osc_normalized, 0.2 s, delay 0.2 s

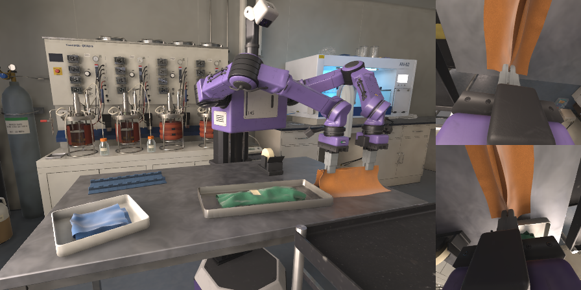R 467 31 78, 0 0 -100, 95 -30 0, 2. L 516 183 77, 0 0 -100, -95 30 0, 3. Base. Camera 951 -720 330, -84 50 -20, 51 86 0

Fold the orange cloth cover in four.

[0.001, -0.002, 0.127, 0.000, 0.000, 0.000, 1.00, 0.000, 0.000, 0.122, 0.000, 0.000, 0.000, 0.88, 0.000, 0.000, 0.000]
